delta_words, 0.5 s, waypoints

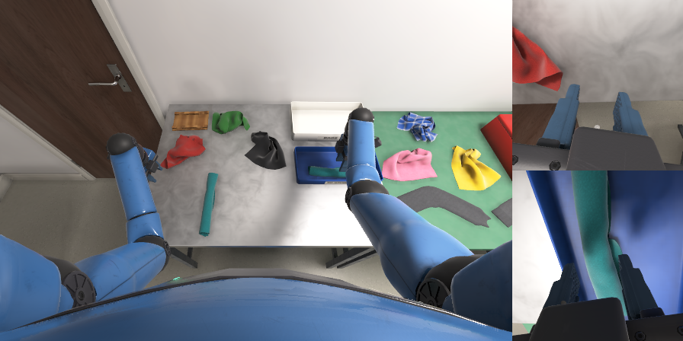R 347 791 484, 1 98 -17, 0 17 98, 46. L -382 754 419, 1 99 15, -32 14 -94, 40. Base. Head 0 60. Camera 865, 0 87 50, 100 0 0

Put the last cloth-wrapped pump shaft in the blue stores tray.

R left 106 up 25 near 37 tipaway 6 ccw 12 tipleft 2 open 5 L right 0 B500500500
